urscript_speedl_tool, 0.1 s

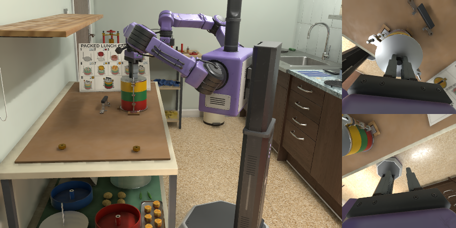R -24 305 1746, -1 100 0, 13 1 99, 39. L -177 358 1583, -1 100 0, -58 -1 81, 17. Base. Camera 536, 1 33 94, 100 -2 0

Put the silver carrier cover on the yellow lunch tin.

speedl(in_tool([0.000, 0.000, 0.000, 0.00, 0.00, 0.00]), a=5) # right
rq_move(148) # right
speedl(in_tool([0.000, 0.000, 0.000, -0.02, -0.01, 0.00]), a=5) # left
rq_move(174) # left
set_base([0.000, 0.000, 0.00])
